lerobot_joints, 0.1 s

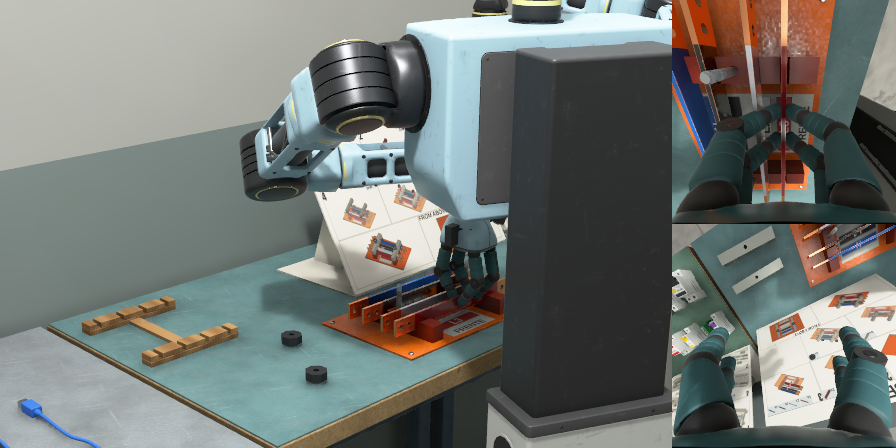R joints 95 39 -82 87 94 -102 -41, 519 -181 1139, 0 0 -100, 0 100 0, 112, tips 19 -66 131, 19 66 131, -19 66 131, -19 -66 131. L joints 58 13 -94 110 -124 90 -58, 286 -37 893, 0 -1 -100, -91 -41 0, 0, tips 19 7 130, 19 -8 131, -19 -7 131, -19 7 131. Torso joints 784. Base. Camera -1163 702 1511, 90 -32 -30, -34 -94 0
{"right_j1.pos": 95.4, "right_j2.pos": 38.8, "right_j3.pos": -82.0, "right_j4.pos": 87.2, "right_j5.pos": 93.7, "right_j6.pos": -101.5, "right_j7.pos": -40.9, "right_grip.pos": 100, "right_thumb_x.pos": 18.6, "right_thumb_y.pos": -65.9, "right_thumb_z.pos": 131.1, "right_index_x.pos": 18.6, "right_index_y.pos": 65.7, "right_index_z.pos": 131.2, "right_middle_x.pos": -18.6, "right_middle_y.pos": 65.7, "right_middle_z.pos": 131.2, "right_ring_x.pos": -18.6, "right_ring_y.pos": -65.7, "right_ring_z.pos": 131.2, "left_j1.pos": 57.9, "left_j2.pos": 13.1, "left_j3.pos": -93.8, "left_j4.pos": 110.1, "left_j5.pos": -123.6, "left_j6.pos": 90.3, "left_j7.pos": -58.0, "left_grip.pos": 0, "left_thumb_x.pos": 18.7, "left_thumb_y.pos": 6.8, "left_thumb_z.pos": 129.8, "left_index_x.pos": 18.6, "left_index_y.pos": -7.5, "left_index_z.pos": 130.6, "left_middle_x.pos": -18.6, "left_middle_y.pos": -7.4, "left_middle_z.pos": 130.5, "left_ring_x.pos": -18.6, "left_ring_y.pos": 6.7, "left_ring_z.pos": 130.9, "t1.pos": 784.1, "forward.pos": 0.0, "left.pos": 0.0, "turn_left.pos": 0.0}

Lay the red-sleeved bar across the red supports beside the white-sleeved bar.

{"right_j1.pos": 95.4, "right_j2.pos": 38.8, "right_j3.pos": -82.0, "right_j4.pos": 87.2, "right_j5.pos": 93.7, "right_j6.pos": -101.5, "right_j7.pos": -40.9, "right_grip.pos": 100, "right_thumb_x.pos": 18.6, "right_thumb_y.pos": -65.8, "right_thumb_z.pos": 131.2, "right_index_x.pos": 18.6, "right_index_y.pos": 65.7, "right_index_z.pos": 131.2, "right_middle_x.pos": -18.6, "right_middle_y.pos": 65.7, "right_middle_z.pos": 131.2, "right_ring_x.pos": -18.6, "right_ring_y.pos": -65.7, "right_ring_z.pos": 131.2, "left_j1.pos": 57.8, "left_j2.pos": 13.1, "left_j3.pos": -93.8, "left_j4.pos": 110.2, "left_j5.pos": -123.8, "left_j6.pos": 90.2, "left_j7.pos": -58.0, "left_grip.pos": 0, "left_thumb_x.pos": 18.7, "left_thumb_y.pos": 8.8, "left_thumb_z.pos": 129.8, "left_index_x.pos": 18.6, "left_index_y.pos": -9.6, "left_index_z.pos": 130.7, "left_middle_x.pos": -18.6, "left_middle_y.pos": -9.4, "left_middle_z.pos": 130.5, "left_ring_x.pos": -18.6, "left_ring_y.pos": 8.8, "left_ring_z.pos": 130.9, "t1.pos": 784.1, "forward.pos": -0.1, "left.pos": -0.3, "turn_left.pos": 0.0}
